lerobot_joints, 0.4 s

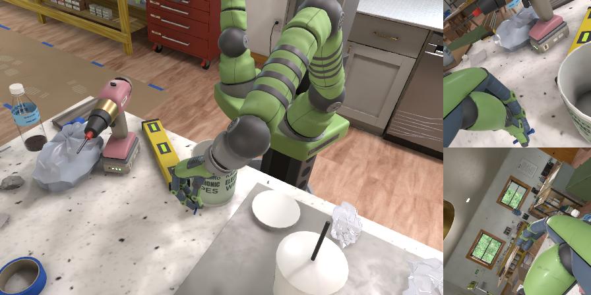R joints -23 -20 1 140 -11 -25 85, 473 -62 409, 40 91 9, 91 -41 0, 118, tips 15 -28 141, 23 110 144, 6 110 144. L joints -19 33 -47 80 44 64 -93, 678 340 100, -2 2 -100, -59 81 3, 0, tips 14 -32 146, 23 -44 143, 6 -45 145. Torso joints 402. Camera 999 760 717, -52 -56 -65, -77 64 6
{"right_j1.pos": -23.4, "right_j2.pos": -19.7, "right_j3.pos": 0.9, "right_j4.pos": 139.8, "right_j5.pos": -10.8, "right_j6.pos": -24.8, "right_j7.pos": 85.2, "right_grip.pos": 100, "right_thumb_x.pos": 15.1, "right_thumb_y.pos": -27.7, "right_thumb_z.pos": 140.8, "right_index_x.pos": 23.2, "right_index_y.pos": 110.2, "right_index_z.pos": 143.8, "right_middle_x.pos": 6.2, "right_middle_y.pos": 110.4, "right_middle_z.pos": 143.8, "left_j1.pos": -19.1, "left_j2.pos": 33.5, "left_j3.pos": -46.8, "left_j4.pos": 80.4, "left_j5.pos": 43.9, "left_j6.pos": 64.5, "left_j7.pos": -92.5, "left_grip.pos": 0, "left_thumb_x.pos": 13.7, "left_thumb_y.pos": -31.7, "left_thumb_z.pos": 146.3, "left_index_x.pos": 22.5, "left_index_y.pos": -43.9, "left_index_z.pos": 143.2, "left_middle_x.pos": 6.4, "left_middle_y.pos": -44.6, "left_middle_z.pos": 145.2, "t1.pos": 402.0}

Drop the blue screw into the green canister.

{"right_j1.pos": -23.3, "right_j2.pos": -19.7, "right_j3.pos": 0.9, "right_j4.pos": 139.8, "right_j5.pos": -10.7, "right_j6.pos": -24.8, "right_j7.pos": 85.1, "right_grip.pos": 100, "right_thumb_x.pos": 15.1, "right_thumb_y.pos": -27.7, "right_thumb_z.pos": 140.8, "right_index_x.pos": 23.2, "right_index_y.pos": 110.1, "right_index_z.pos": 143.8, "right_middle_x.pos": 6.2, "right_middle_y.pos": 110.4, "right_middle_z.pos": 143.8, "left_j1.pos": -42.5, "left_j2.pos": 21.4, "left_j3.pos": -60.3, "left_j4.pos": 89.8, "left_j5.pos": 30.2, "left_j6.pos": 59.0, "left_j7.pos": -68.8, "left_grip.pos": 0, "left_thumb_x.pos": 14.8, "left_thumb_y.pos": -40.1, "left_thumb_z.pos": 146.2, "left_index_x.pos": 21.9, "left_index_y.pos": -41.3, "left_index_z.pos": 142.3, "left_middle_x.pos": 6.2, "left_middle_y.pos": -37.8, "left_middle_z.pos": 141.5, "t1.pos": 401.9}
